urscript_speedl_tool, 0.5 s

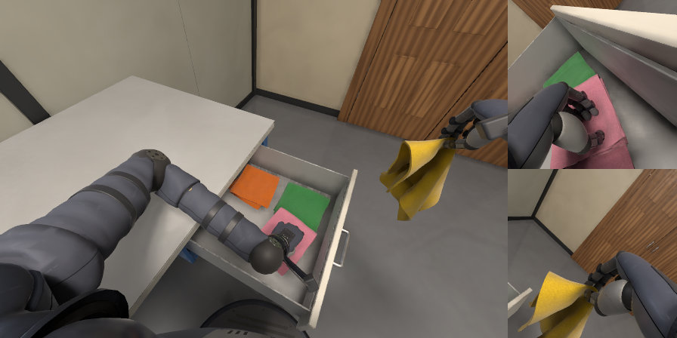R 388 276 301, 7 94 33, 21 -34 92, 0, tips 16 45 122, 21 60 126, 4 60 125, -13 53 121, -28 55 109. L 108 632 216, 3 100 3, -63 4 -78, 24, tips 15 -28 125, 21 -67 125, 4 -67 125, -13 -68 121, -28 -70 109. Base. Head 12 50. Camera 1279, 0 76 64, 100 0 0

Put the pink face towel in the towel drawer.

speedl(in_tool([0.000, 0.000, 0.000, 0.00, 0.00, 0.00]), a=5) # right
rq_move(255) # right
set_thumb([0.000, 0.000, 0.000]) # right
set_index([0.000, 0.000, 0.000]) # right
set_middle([0.000, 0.000, 0.000]) # right
set_ring([0.000, 0.000, 0.000]) # right
set_little([0.000, 0.000, 0.000]) # right
speedl(in_tool([-0.039, 0.054, -0.001, 0.00, -0.01, -0.19]), a=5) # left
rq_move(162) # left
set_thumb([-0.001, 0.003, -0.001]) # left
set_index([0.000, 0.000, 0.000]) # left
set_middle([0.000, 0.000, 0.000]) # left
set_ring([0.000, 0.000, 0.000]) # left
set_little([0.000, 0.000, 0.000]) # left
set_base([0.000, 0.000, 0.000])
set_head([0.00, 0.00])
